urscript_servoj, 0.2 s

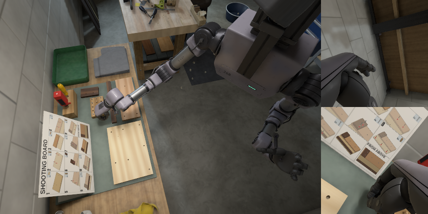R joints 12 27 77 6 -59 35, 529 -531 95, 0 0 -100, 82 -58 0, 0, tips 15 40 124, 21 53 126, 5 54 126, -12 42 56, -28 39 52. L joints -29 6 139 2 37 66, 321 243 528, 60 -62 50, -9 -68 -73, 96, tips 15 12 123, 26 -106 124, 5 -106 125, -16 -106 122, -40 -102 103. Torso joints 779. Base. Camera 694 35 1109, -39 -30 -87, -64 76 2
servoj([0.2145, 0.4754, 1.3517, 0.1117, -1.0357, 0.6134]) # right
rq_move(255) # right
set_thumb([0.015, 0.040, 0.124]) # right
set_index([0.021, 0.053, 0.126]) # right
set_middle([0.005, 0.054, 0.126]) # right
set_ring([-0.012, 0.042, 0.056]) # right
set_little([-0.028, 0.039, 0.052]) # right
servoj([-0.5028, 0.1015, 2.4248, 0.0279, 0.6483, 1.1517]) # left
rq_move(0) # left
set_thumb([0.015, 0.012, 0.123]) # left
set_index([0.026, -0.106, 0.124]) # left
set_middle([0.005, -0.106, 0.125]) # left
set_ring([-0.016, -0.106, 0.122]) # left
set_little([-0.040, -0.102, 0.103]) # left
set_torso([0.779])
set_base([0.000, 0.000, 0.0000])

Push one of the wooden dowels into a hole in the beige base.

servoj([0.2547, 0.3706, 1.3431, -0.0007, -1.0646, 0.6255]) # right
rq_move(254) # right
set_thumb([0.015, 0.049, 0.122]) # right
set_index([0.021, 0.048, 0.124]) # right
set_middle([0.005, 0.048, 0.123]) # right
set_little([-0.027, 0.039, 0.051]) # right
servoj([-0.5038, 0.1019, 2.4249, 0.0269, 0.6487, 1.1525]) # left
set_base([0.000, 0.000, -0.0003])
